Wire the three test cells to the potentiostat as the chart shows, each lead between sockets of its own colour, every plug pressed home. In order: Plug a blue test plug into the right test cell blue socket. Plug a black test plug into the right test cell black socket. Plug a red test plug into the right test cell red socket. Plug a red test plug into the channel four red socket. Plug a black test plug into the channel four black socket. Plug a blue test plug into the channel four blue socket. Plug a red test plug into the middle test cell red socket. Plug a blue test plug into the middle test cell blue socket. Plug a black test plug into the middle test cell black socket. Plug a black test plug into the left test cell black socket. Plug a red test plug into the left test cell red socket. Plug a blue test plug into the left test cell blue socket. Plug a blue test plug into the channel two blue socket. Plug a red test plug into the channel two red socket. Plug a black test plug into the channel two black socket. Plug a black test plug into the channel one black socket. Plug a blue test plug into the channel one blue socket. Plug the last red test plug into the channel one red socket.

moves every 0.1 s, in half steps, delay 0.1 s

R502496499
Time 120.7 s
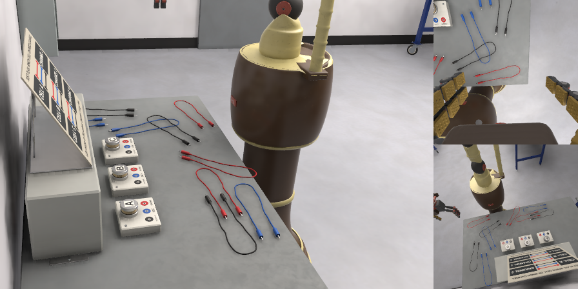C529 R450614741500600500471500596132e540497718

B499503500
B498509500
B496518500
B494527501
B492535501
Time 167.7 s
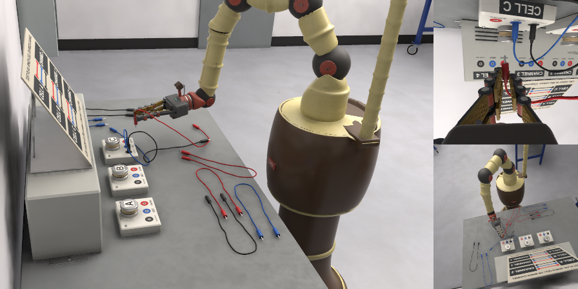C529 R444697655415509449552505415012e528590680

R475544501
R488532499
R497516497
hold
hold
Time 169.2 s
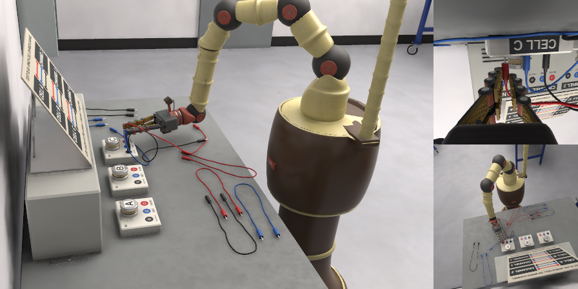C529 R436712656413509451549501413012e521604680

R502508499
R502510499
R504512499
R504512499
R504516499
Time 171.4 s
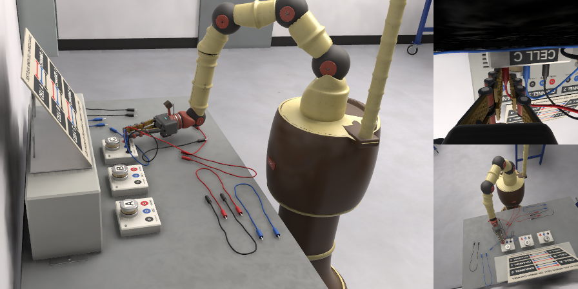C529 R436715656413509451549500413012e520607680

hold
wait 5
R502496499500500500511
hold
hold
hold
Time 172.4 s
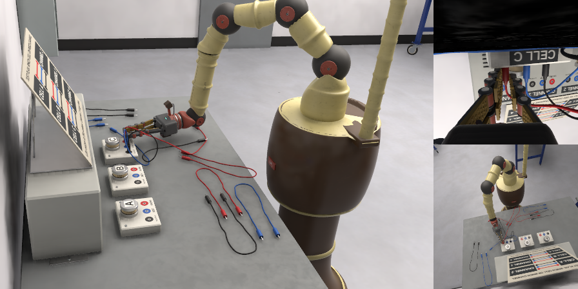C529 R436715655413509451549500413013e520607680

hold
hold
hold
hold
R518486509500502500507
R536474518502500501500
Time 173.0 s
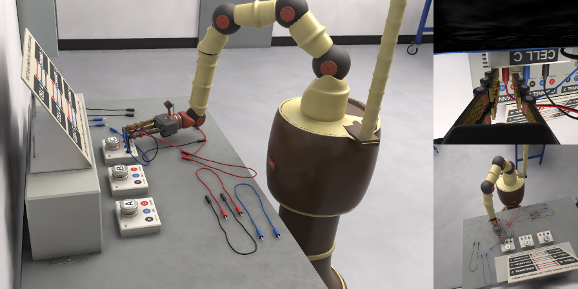C529 R437715656413509451549500413023e520607680

R551458524511494497500
R555448527521484493500
R549430526530474489500
R542420520537466485500
R535412518544460485500
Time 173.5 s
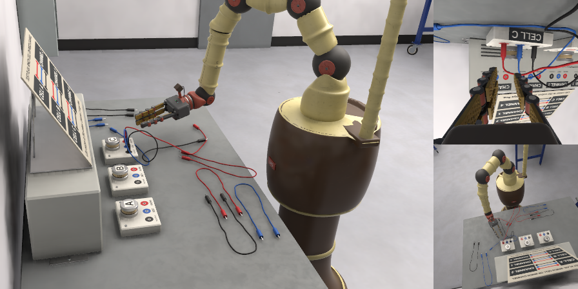C529 R449702662421523443560511421030e530590686

R536414520547458486500
R545424531547460486500
R558440545547462486500
R567460558547464488500
R571476565547466488500
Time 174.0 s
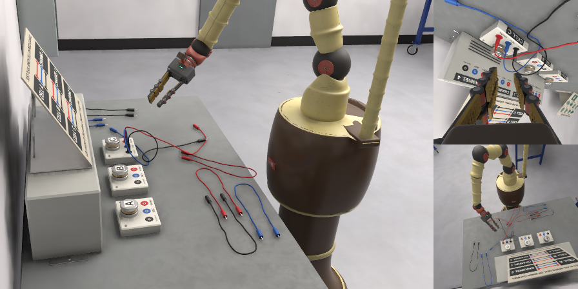C529 R462683671447557437585529455030e547558684

R575488566547468488500
R575496566547468488500
R576506564547468488500
R574514564547468488500
R570528563547466488500
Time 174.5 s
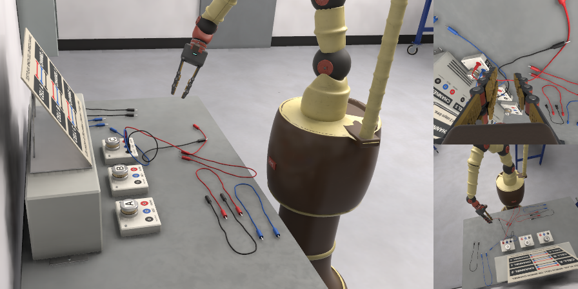C529 R482683688470585456595530494030e559546681

R565544559547466488500
R553562548547464488500
R544574537547460488500
R533584530542460489500
R525586523538464490500
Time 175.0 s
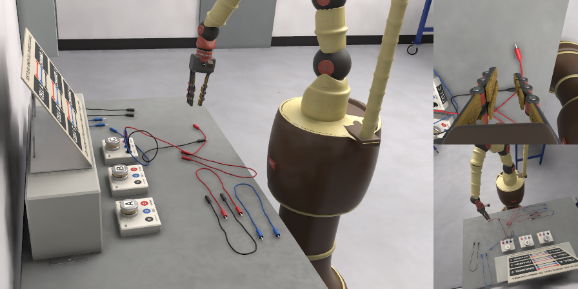C529 R496699701490599487592514536030e558545678

R519578515533468492500
R512566508526474497500
R508550502515484498500
R502536499
R501518498
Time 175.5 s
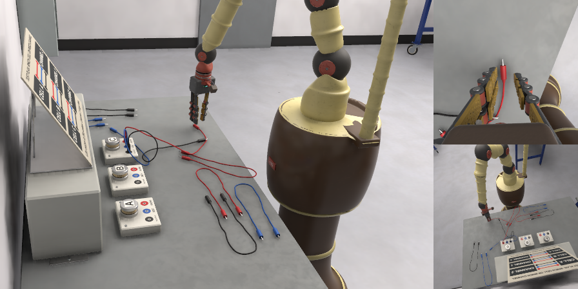C529 R499717705496600507582500557030e547555678

R502504499
hold
hold
hold
R502498494
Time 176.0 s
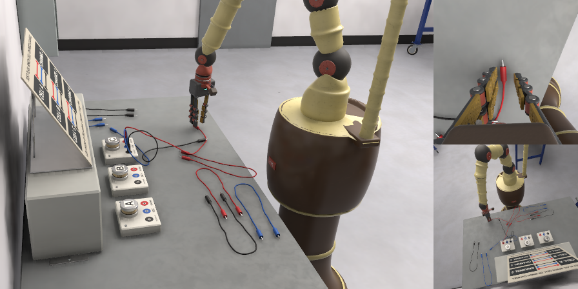C529 R499719704496600507582499557030e545557678

R503500490499500502500
R505502489
R505502489
R505502491
R504504493
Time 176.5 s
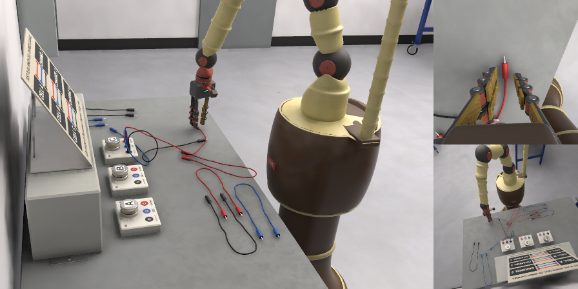C529 R500720702495600507582500557030e545557677

R503508497
R502508499
R502508501
R502508499
R502508499
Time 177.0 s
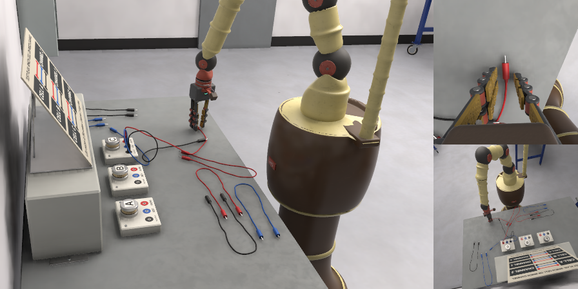C529 R500723702495600507582500557030e544559678

R502508499
R502506499
R502496499
hold
hold
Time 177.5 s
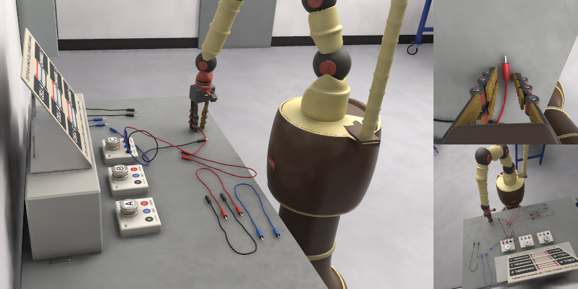C529 R500724702495600507582500557030e543560678

hold
hold
hold
R504496499500500500470
hold
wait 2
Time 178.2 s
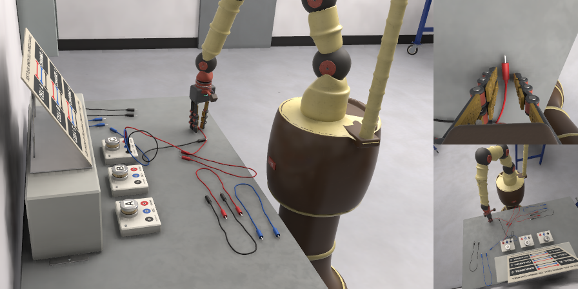C529 R500724702495600507582500557030e543560678

hold
hold
hold
hold
hold
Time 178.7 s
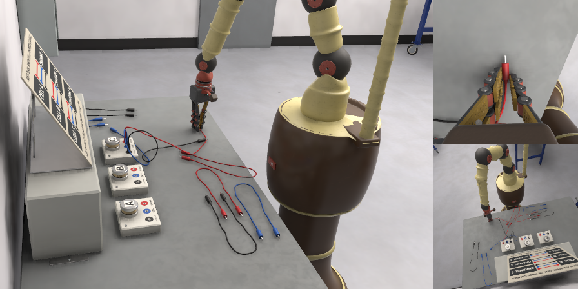C529 R500724702495600507582500557012e543560678

hold
hold
hold
R497472497501494502500
R493442494502488501500
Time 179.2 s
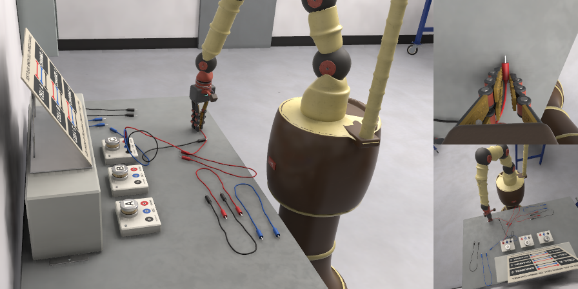C529 R500724702495600507582500557012e543560678

R491414489500482500500
R487400486498478499500
R478388482499476498500
R468386475499472498500
R450396462499468498500
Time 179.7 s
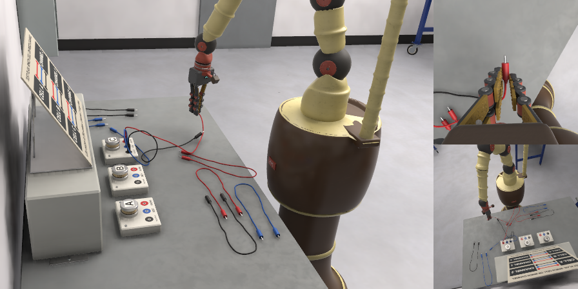C529 R496702699493600506571500570012e554546671

R433410449499464498500
R419434439498462499500
R409452432498460499500
R404466426500460500500
R403472424499460502500
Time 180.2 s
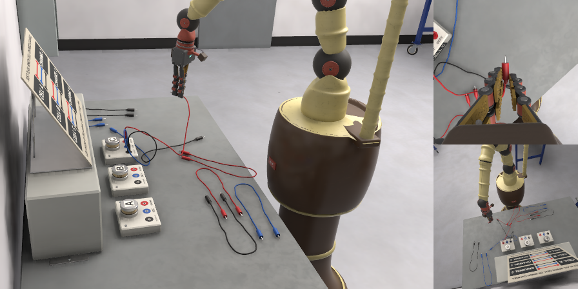C529 R477681685493600504544500590012e555540662

R405474424498462501500
R407472425498462501500
R407476423499462502500
R408486421499464504500
R413506416499464502500
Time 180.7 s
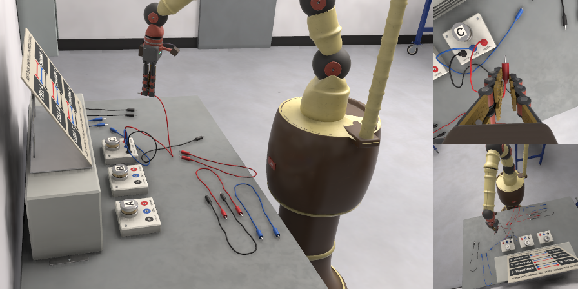C529 R450675665493600501510500600012e542547654

R420524414498464501500
R434550414498466501500
R447566421499470504500
R451564435499476504500
R450546449499482504500
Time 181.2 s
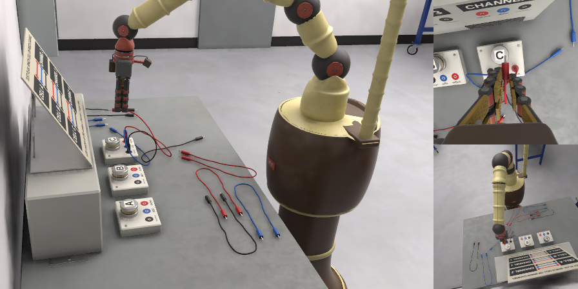C529 R430685643493600498478500598012e525562645

R453526468499490504500
R463512484499496502500
R479500494
hold
R502496501499500502500
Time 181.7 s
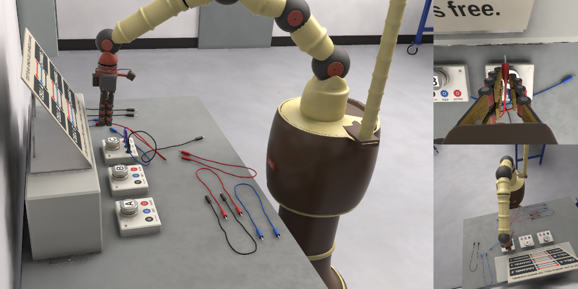C529 R418692635493600497469500595012e517573641

R504496499
hold
hold
hold
R502496501
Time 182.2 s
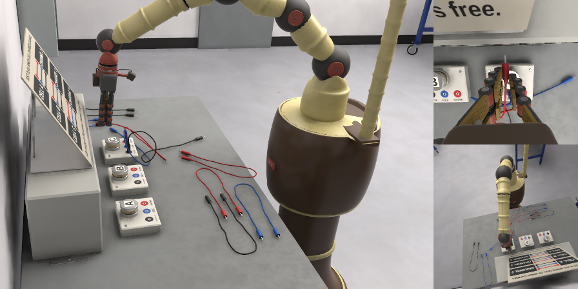C529 R418692635492600497469500595012e517573641

R502496501
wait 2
R501496498
R502494494501500498500
R500494492
R496494493
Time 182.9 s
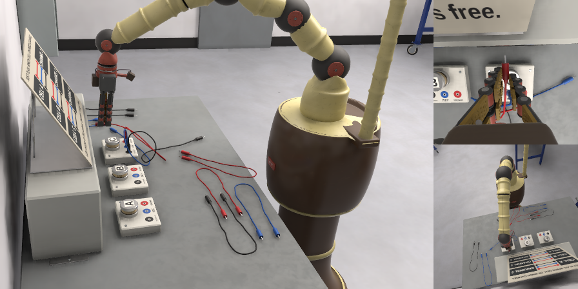C529 R418692635493600497469500595012e516573641

R493496496
R492496498
R492498498
R493496496
R493496496
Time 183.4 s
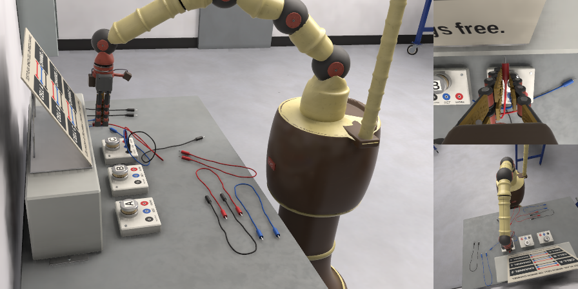C529 R415692634493600497469500595012e515576641

R493496496
R493496496
R492496498
R490494497
R488494497
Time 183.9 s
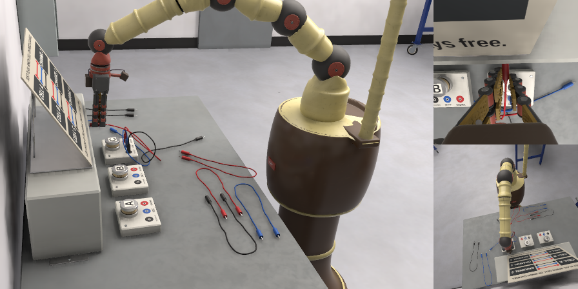C529 R413692633494600497469501595012e513578640

R486492496
R486492496
R485492496
R481492495
R479492494
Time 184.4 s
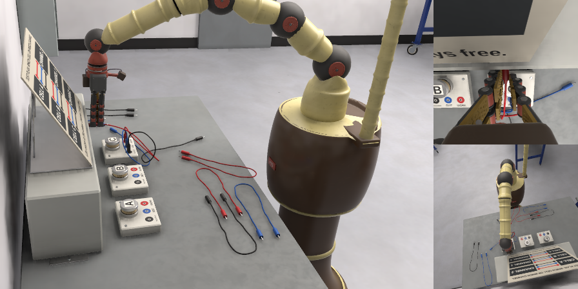C529 R412692632495600498469501595012e511581640

R481490495
R477490494
R502498501499500502500
hold
hold
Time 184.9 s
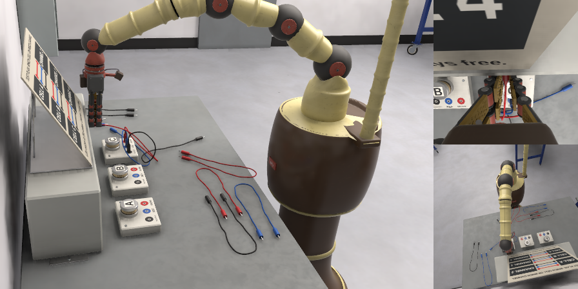C529 R410692632496600498469501595012e510583639

hold
hold
hold
hold
R506496502
hold
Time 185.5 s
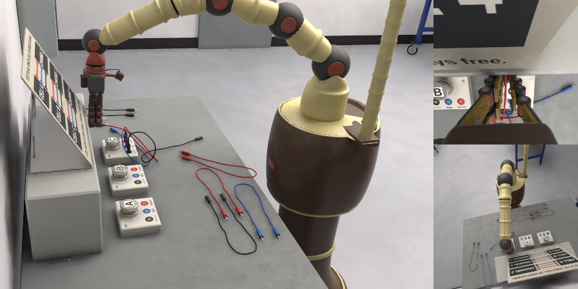C529 R410692632495600497469501595012e511581640

hold
hold
R506496502501500498511
hold
hold
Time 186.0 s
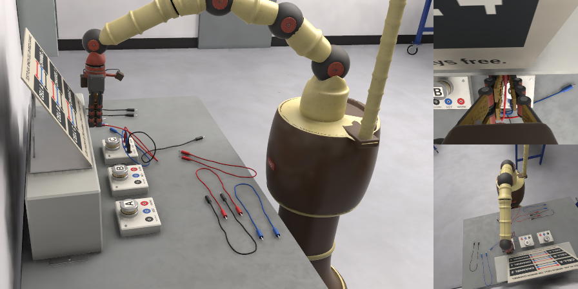C529 R410692632496600497469501595012e511581640

hold
hold
hold
R502498499
hold
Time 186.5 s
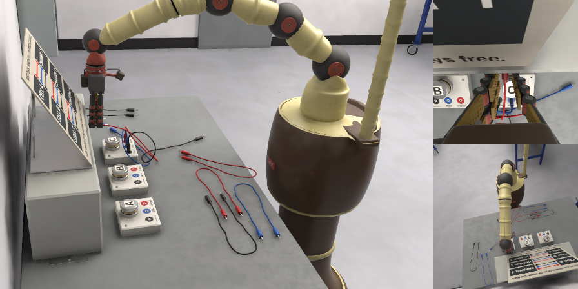C529 R411692632496600498469501595023e511582640

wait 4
R504496499
hold
hold
hold
R508476502500500500507
R515454504500502500500
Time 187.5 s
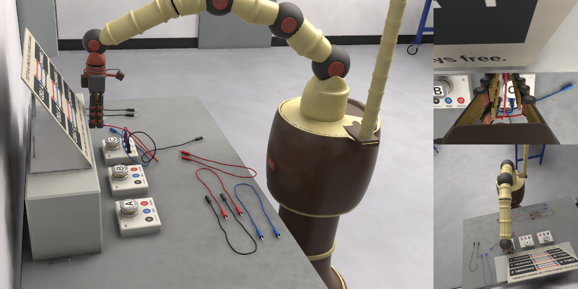C529 R411692632496600498469501595023e511581640

R528436510500516500500
R545434518500530500500
R560444529501544498500
R577462538501556496500
R586482542501562496500
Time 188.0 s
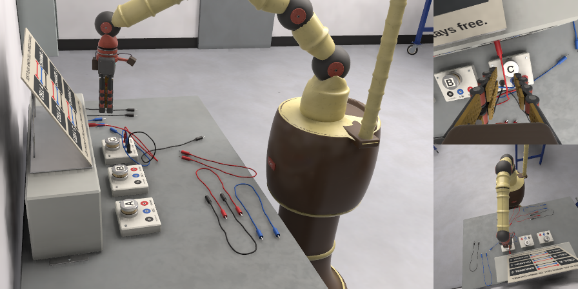C529 R422677637496600499494501600030e520567642

R588496543499566496500
R588504543499568496500
R587506545501568496500
R589506545503568497500
R589504545503568497500
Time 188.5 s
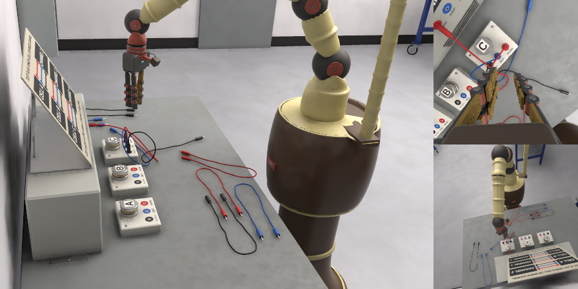C529 R445678649498600501554501584030e535552647

R590504543503568497500
R590506543503568497500
R587506545503568497500
R587508545502568499500
R588512543502570499500
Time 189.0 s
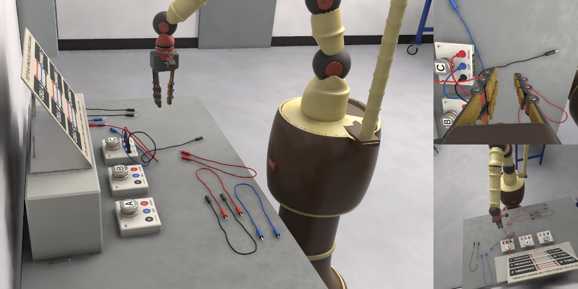C529 R469680661501600503594498534030e548544651

R586520542504570499500
R580532541505570497500
R575546537505570497500
R562564530504570499500
R549576524506568500500
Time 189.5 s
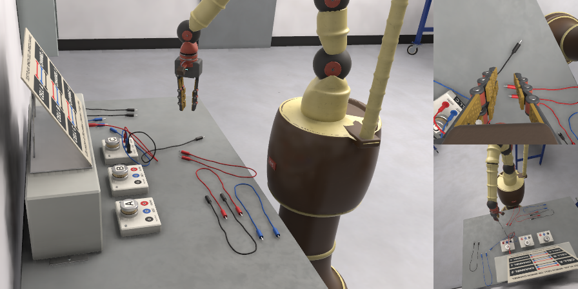C529 R491690671504600504595497469030e555541656

R541584517506562500500
R531586515506556502500
R523578508504546501500
R515566504504534501500
R508548502504518501500
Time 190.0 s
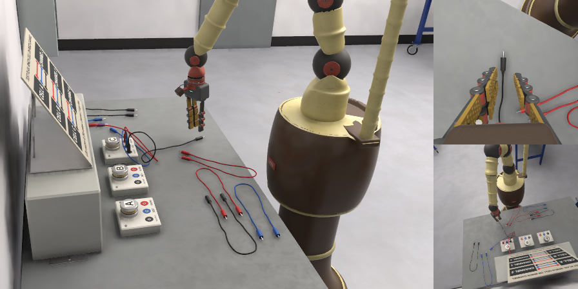C529 R499713676508600505567499426030e546551660

R504532499
R502514499499500502500
R502502499
hold
hold
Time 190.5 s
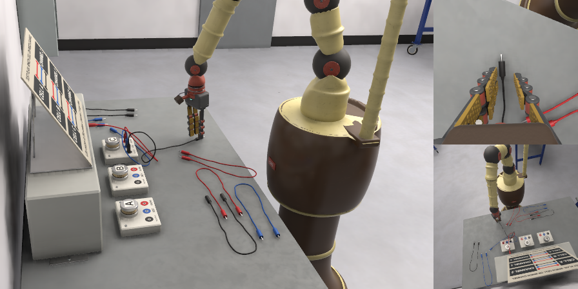C529 R499719676507600505563500422030e541557662

R500498500
R499500504
R498502508501498502500
R498502508
R499504502
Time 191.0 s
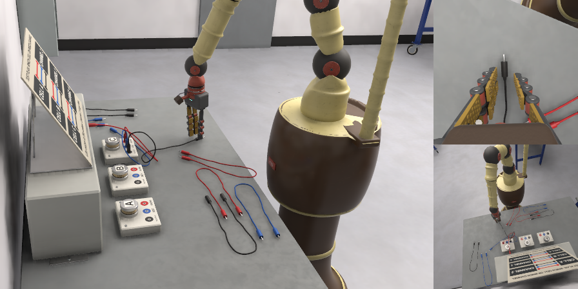C529 R499720677506600506564500423030e541557662

R500508500
R502510499
R502508499
R502506499
R502506499
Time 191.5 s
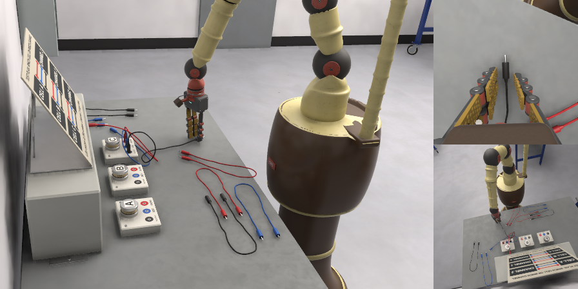C529 R498723677506600506564501423030e539560663

R502508499
R502506499
R502496499
hold
hold
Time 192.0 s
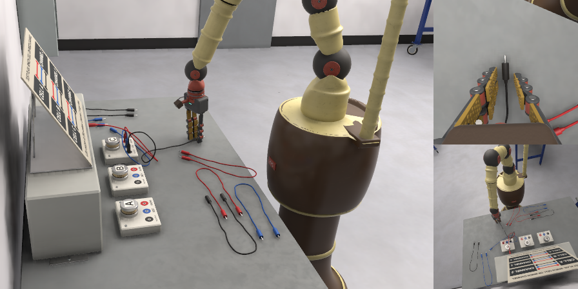C529 R498724677506600506564501423030e538561663

hold
hold
hold
R502498499500500500470
hold
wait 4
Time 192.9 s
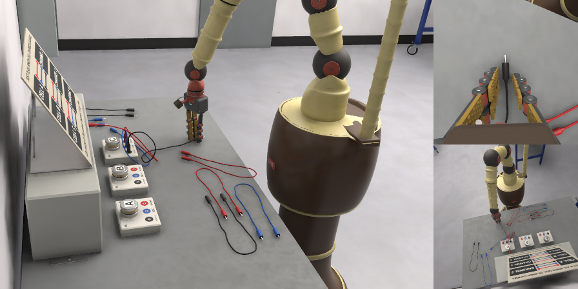C529 R498724677506600506564501423021e538561663

hold
hold
hold
hold
hold
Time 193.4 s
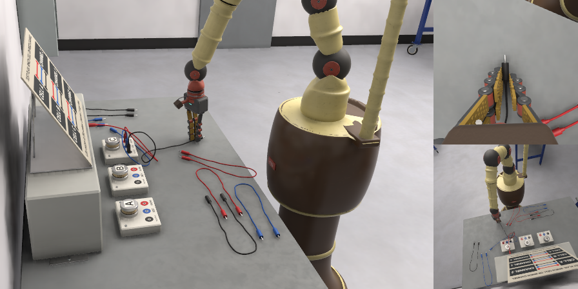C529 R498724677506600506564501423012e538561663

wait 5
R499478498
R495458496500498500500
R491440495498484499500
R491430495496470499500
R486420496496456499500
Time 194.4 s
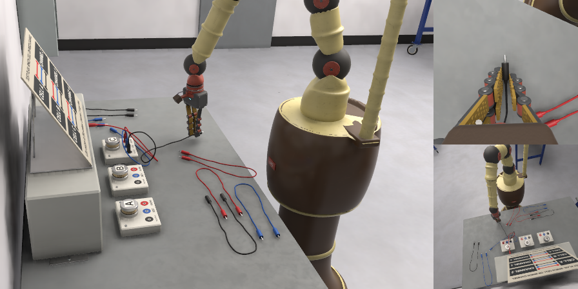C529 R497717677506600506568500426011e542556662

R485416494496446499500
R479414492496438499500
R474416491496436499500
R462424488496434499500
R450432484496432501500
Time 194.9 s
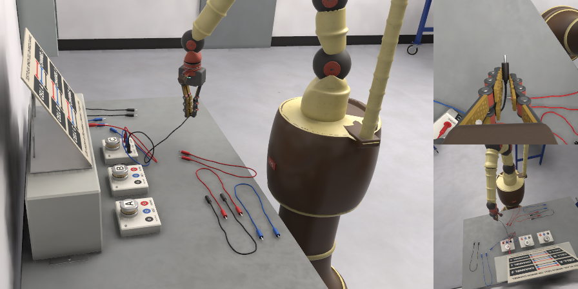C529 R492695675503600505595499469011e553544658

R441442482496432501500
R435450480496430501500
R427462478498430501500
R423470477499430502500
R424476475499432504500
